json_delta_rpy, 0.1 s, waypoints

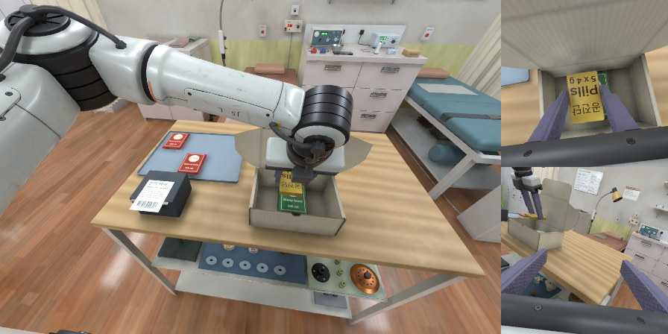R 274 -465 950, 83 56 -7, 56 -82 13, 128. L 487 -24 929, 47 3 -88, 5 -100 -1, 54. Base. Head 11 43. Camera 151 15 1268, 72 14 -68, 19 -98 0

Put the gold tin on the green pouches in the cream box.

{"right": {"position": {"x": -0.7, "y": 1.0, "z": 0.5}, "rotation": {"roll": 0.0, "pitch": -0.1, "yaw": 0.0}}, "left": {"position": {"x": 1.7, "y": -17.0, "z": -4.0}, "rotation": {"roll": -0.4, "pitch": -0.3, "yaw": -0.3}, "grip": 0.39}, "base": {"forward": -0.1, "left": 0.0, "turn_left": 0.0}, "head": {"pan": -0.1, "tilt": 0.0}}
